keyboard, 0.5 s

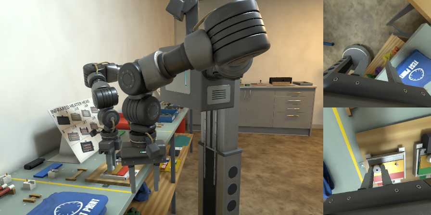R -215 403 863, 0 100 0, 21 0 98, 21. L -52 314 545, 0 100 0, -99 0 -12, 48. Base. Camera 461, 0 18 98, 100 2 0

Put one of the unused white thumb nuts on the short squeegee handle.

R> e59 x6
